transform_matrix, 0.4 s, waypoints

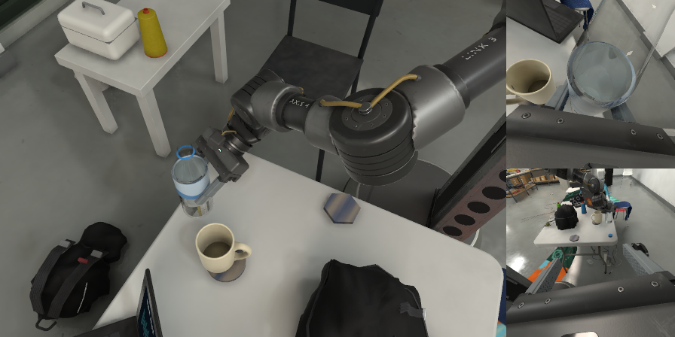R 465 -61 362, -9 92 -37, 98 14 12, 110. L 563 607 145, 40 68 -61, 88 -47 5, 63. Camera 270 911 826, 24 -49 -84, -89 -45 1
right matrix: -0.167 0.982 -0.089 0.465 0.355 0.144 0.924 -0.061 0.920 0.122 -0.372 0.362; gripper: 0.110
left matrix: 0.255 0.879 0.402 0.563 0.557 -0.474 0.682 0.607 0.790 0.050 -0.610 0.145; gripper: 0.063

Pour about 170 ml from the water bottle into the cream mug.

right matrix: -0.168 0.982 -0.088 0.464 0.354 0.144 0.924 -0.062 0.920 0.124 -0.372 0.363
left matrix: 0.092 0.841 0.534 0.573 0.690 -0.440 0.575 0.597 0.718 0.316 -0.620 0.148; gripper: 0.058
